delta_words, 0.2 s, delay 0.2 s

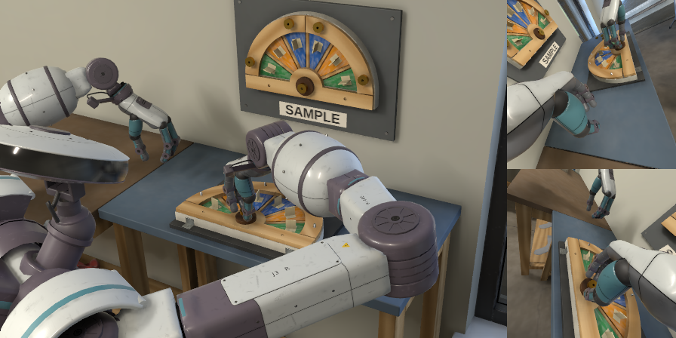R -66 837 1345, -1 100 3, -43 -3 90, 25, tips 21 35 153, 34 80 154, 9 80 154. L -302 806 1585, 0 100 1, -99 0 10, 32, tips 22 -32 154, 34 -84 155, 9 -84 155. Camera 1755, -2 48 88, 100 5 0

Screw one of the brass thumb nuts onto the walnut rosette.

R left 11 near 13 tipaway 0 close 1t500501500i500500500m500500500 L right 0 open 1t500500500i500501501
